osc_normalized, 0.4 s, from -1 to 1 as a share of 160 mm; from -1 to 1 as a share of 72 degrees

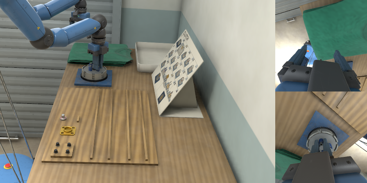R 547 14 79, 0 0 -100, -91 -41 0, 17. L 553 352 137, 0 0 -100, 72 -70 0, 94. Base. Camera 43 -1519 777, 38 80 -46, 91 -40 7

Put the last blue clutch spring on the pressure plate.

[0.001, 0.001, -0.003, 0.000, 0.000, 0.000, 0.07, 0.000, 0.000, 0.000, 0.000, 0.000, 0.000, -1.00, 0.000, 0.000, 0.000]
